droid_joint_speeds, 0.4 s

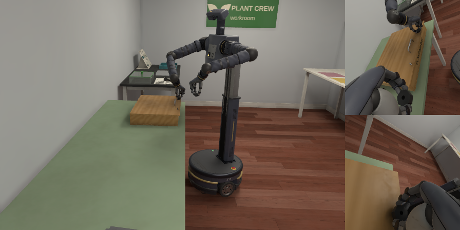R joints 70 16 -110 86 94 -92 -142, 371 -103 917, 0 0 -100, -82 -58 0, 24, tips 15 25 124, 25 64 125, 5 65 125, -10 40 58, -22 40 53. L joints 93 82 -110 98 126 -58 -75, 439 384 1082, 0 0 -100, -27 96 0, 25, tips 14 -26 124, 24 -66 125, 5 -66 125, -10 -43 56, -22 -42 51. Torso joints 872. Base. Camera 1305 2095 1588, -35 -88 -33, -93 37 2

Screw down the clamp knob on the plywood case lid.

[-0.05, 0.15, 0.12, -0.05, 0.22, 0.18, 0.44, 0.91, 0.000, 0.000, 0.000, 0.000, 0.000, 0.000, 0.000, 0.000, 0.000, 0.000, 0.002, -0.003, -0.001, 0.002, -0.004, 0.00, 0.00, 0.00, 0.00, 0.00, 0.00, 0.00, 0.89, 0.000, 0.000, 0.000, 0.000, 0.000, 0.000, 0.000, 0.000, 0.000, 0.000, 0.000, 0.000, 0.000, 0.000, 0.000, -0.001, 0.000, 0.000, 0.000]
